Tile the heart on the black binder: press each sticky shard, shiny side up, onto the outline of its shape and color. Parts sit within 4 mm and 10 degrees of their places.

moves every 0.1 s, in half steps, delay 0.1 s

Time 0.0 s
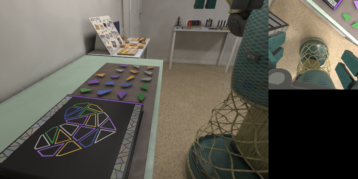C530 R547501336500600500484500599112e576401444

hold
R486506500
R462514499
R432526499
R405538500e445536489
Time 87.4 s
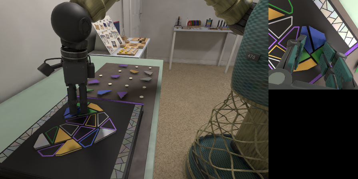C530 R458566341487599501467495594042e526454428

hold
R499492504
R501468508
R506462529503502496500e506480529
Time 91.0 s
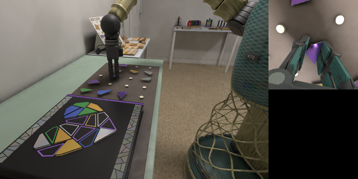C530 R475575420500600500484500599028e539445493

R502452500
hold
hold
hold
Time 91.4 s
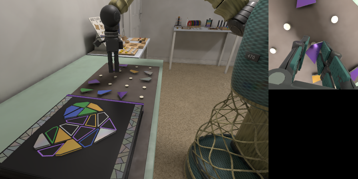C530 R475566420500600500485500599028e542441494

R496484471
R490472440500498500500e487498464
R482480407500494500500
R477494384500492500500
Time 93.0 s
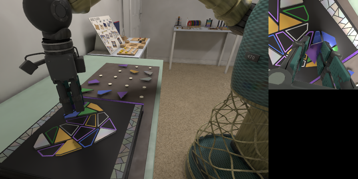C530 R458560330501600500468500595028e525460424

R477506384500494502500e506574392
R479508398500494502500e513574401
R486508425
R490508452498498502500
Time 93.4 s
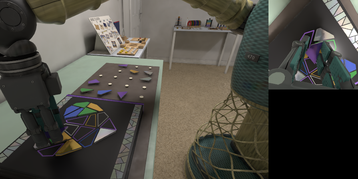C530 R453561306501600501464500593028e526476399

R492506481
R497508496
R500508502500500502500
hold
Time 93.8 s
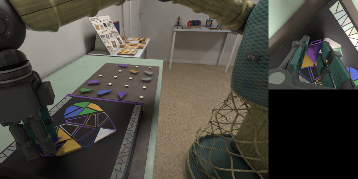C530 R452563302501600500463501593028e527482393

R500500500
hold
hold
hold
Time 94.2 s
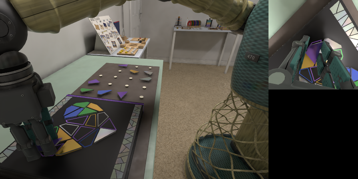C530 R452563301500600500463500593028e527482393

R502508502
R501516504
R500514502
R500506500500500500510
R500502500500500500508
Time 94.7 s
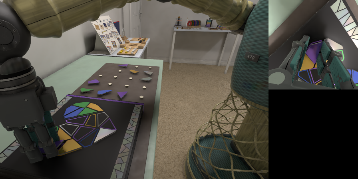C530 R453566302500600500463500593028e527482393

hold
hold
hold
R500494500
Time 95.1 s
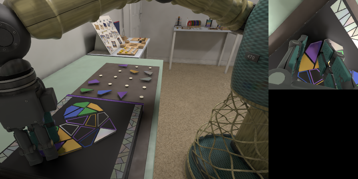C530 R452566302500600500463500593037e527483393

R498488502500500502500
R478488515502500516500
R460492529505500527500
R471500522503500521500
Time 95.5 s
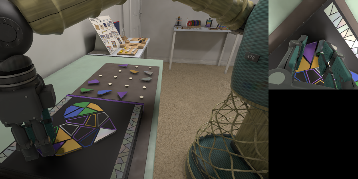C530 R449565304492600501463496593037e527480394

R489510509
R500520500
R500522498
R500522500
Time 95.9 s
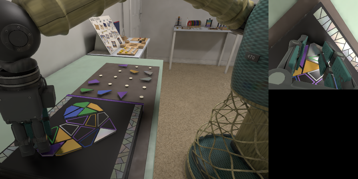C530 R446565306486599502463493593037e528477395

R500522500
hold
hold
R500494502
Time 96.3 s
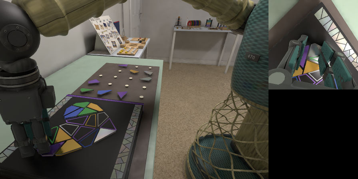C530 R447566306487599501463495593037e527478395

R503470506504500501510e503482510
R515464522501498494500e496472530
R531476544498498488500e489462551
R545490572498498484500e485450581
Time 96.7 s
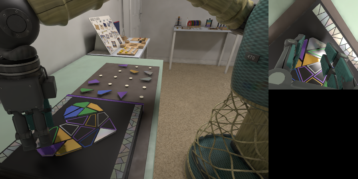C530 R449561309490600501463495593048e527474398

R559494590498498482500e487442603
R566492599e494434612
R567494602
R569498602501498496500
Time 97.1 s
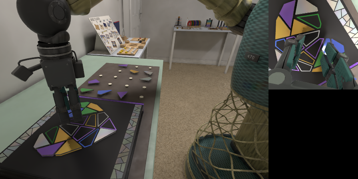C530 R461560328499600500462500592048e525462418

R567500602
R565502603e518448597
R567502604500498498500e522454598
R567502602e524458592
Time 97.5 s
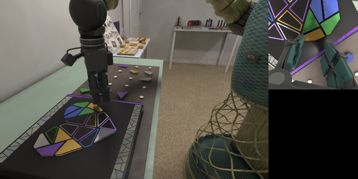C530 R475560350499600500460500592048e529448440

R565504601e529460588
R565504601502498498500e531464587
R567506602e533468587
R565506601500498498500
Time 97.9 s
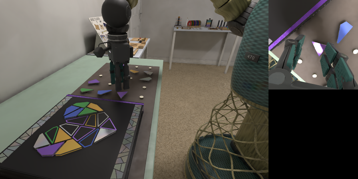C530 R488561370499600500459500591048e535438459

R565508601
R567510602e540476582
R565512601502498498500e539482584
R560512595e539488576
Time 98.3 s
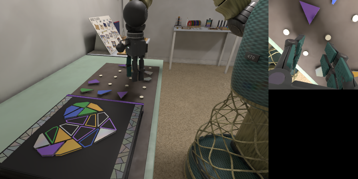C530 R504563394500600499458500591048e543432478

R554512582e536490565
R541512560
R525510538
R512506518
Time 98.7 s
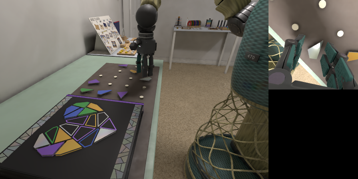C530 R514566410500600499458500591048e551430492

hold
R500498500500498500500
hold
R500500500
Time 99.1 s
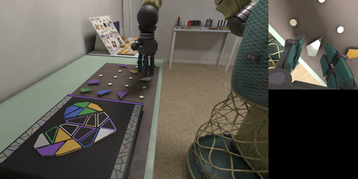C530 R515566411500600500457500590048e552430494

R500504500
R498524500
R498544500e474518481
R498542500e476518483
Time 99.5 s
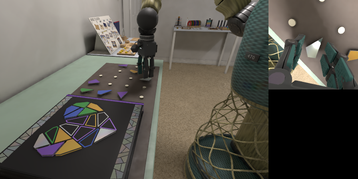C530 R515570411500600500457500590048e551430493

R500528500e485512488
R502510500e495506495
hold
hold
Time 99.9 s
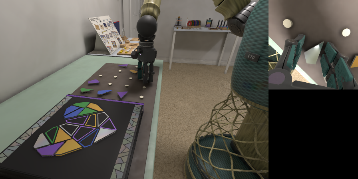C530 R515575411500600500457500590048e547433490

R500500500500500500482
hold
hold
hold
R500494500
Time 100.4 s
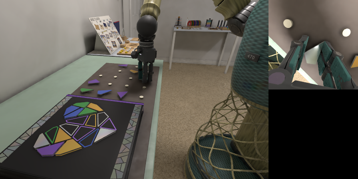C530 R515575411500600500457500590033e547433490

R500466498
R500442498500500500496e529480522
R502454500e522486519
R502484500e507496507
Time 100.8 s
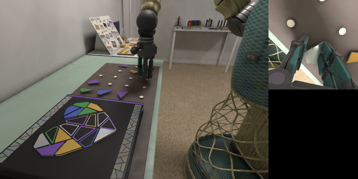C530 R515569411500600500457500590033e551430493

Re500502498
hold
hold
hold
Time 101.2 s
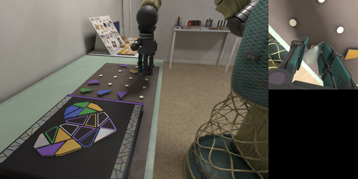C530 R515567411500600500457500590033e552430494

hold
hold
hold
R489486474500488500500
R477472447500476500500
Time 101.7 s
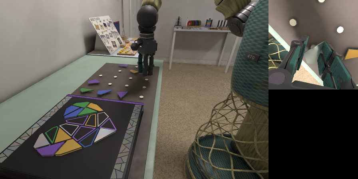C530 R515567411500600500457500590033e552430494

R464478417502462500500e462518453
R455490395500452500500e446534436
R451494385500446500500e441538428
R451490385498446502500e445540426
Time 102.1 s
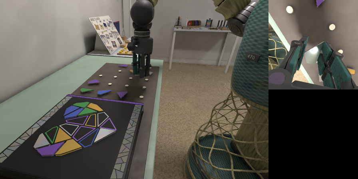C530 R508562395501600501434500576033e544434484

R453488385498446502500e451540427
R452490385498446502500e454544421
R450496385498446502500e456548418
R450498385498446502500e459552416
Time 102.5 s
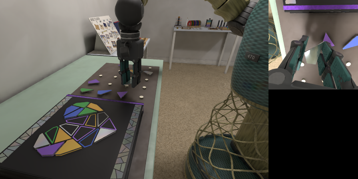C530 R497560370501600501410500543033e533443467

R450498385498446502500e461554412
R452502387500448502500e465556411
R455506393500452502500
R460508406498456502500
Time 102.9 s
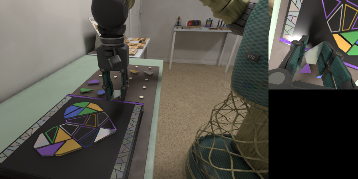C530 R486560345501600501400501504033e525454448

R471508432498468502500
R481510459498480502500
R490508481500490502500
R497508496
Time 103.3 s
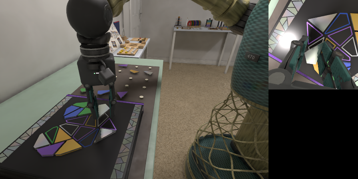C530 R480562329501600500402501479033e521463434

R500506500
R500504502
hold
hold
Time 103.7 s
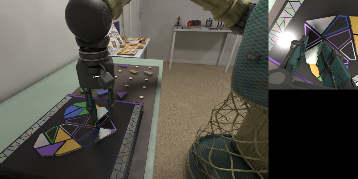C530 R479563329500600501402500478033e521464433

hold
R500510500e496512503
R500520500500498500500
R500522500
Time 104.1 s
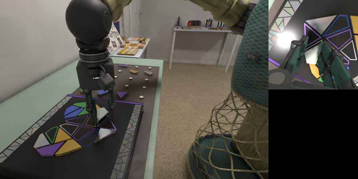C530 R479565329500600501402500478033e521464433

R500514498498500500510
R502506498500500500508
R500502500500500500500
hold
